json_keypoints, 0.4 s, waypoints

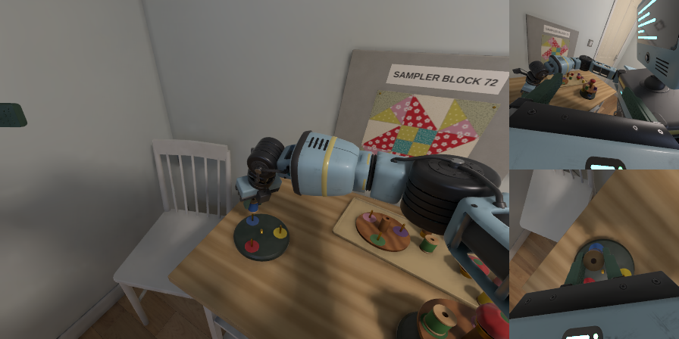R 672 -119 897, 35 8 -94, 20 -98 -1, 32. L 374 164 1277, -5 -100 -7, -99 4 12, 110. Base. Camera 198 -19 1338, 81 -18 -55, -22 -98 0
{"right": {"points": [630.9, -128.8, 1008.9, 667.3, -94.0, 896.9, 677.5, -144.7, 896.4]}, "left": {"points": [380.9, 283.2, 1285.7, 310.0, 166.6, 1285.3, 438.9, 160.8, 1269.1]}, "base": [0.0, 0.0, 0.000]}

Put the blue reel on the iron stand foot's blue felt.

{"right": {"points": [633.4, -125.2, 999.7, 670.6, -93.4, 887.8, 680.1, -138.1, 887.6]}, "left": {"points": [380.7, 282.9, 1285.8, 309.9, 166.2, 1285.4, 438.7, 160.5, 1269.2]}, "base": [0.0, 0.1, 0.000]}
